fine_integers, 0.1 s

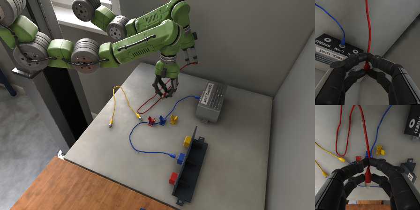R 532 10 157, 1 -11 -99, 100 4 1, 0, tips 18 -2 146, 18 7 147, -18 12 146, -18 -11 145. L 575 250 169, 34 4 -94, -39 92 -10, 0, tips 18 3 146, 18 -6 146, -18 -10 145, -18 9 145. Base. Camera 744 -602 773, -25 63 -73, 92 39 1
53237,979,15666,21176,22040,-1075,0,1840,-215,14557,1842,742,14707,-1842,1235,14559,-1842,-1113,14516,57535,25019,16851,-5803,27313,-486,0,1827,283,14567,1842,-578,14561,-1842,-1031,14508,-1842,850,14459,0,0,0

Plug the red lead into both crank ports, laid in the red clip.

52158,-2405,12902,21236,21731,-1499,0,1838,3386,11654,1842,-4357,9937,-1842,-3742,10293,-1842,3695,10515,57528,25001,16924,-5791,27291,-478,41,1822,-3308,11671,1842,4234,10155,-1842,3571,10499,-1842,-3640,10553,16,-10,0
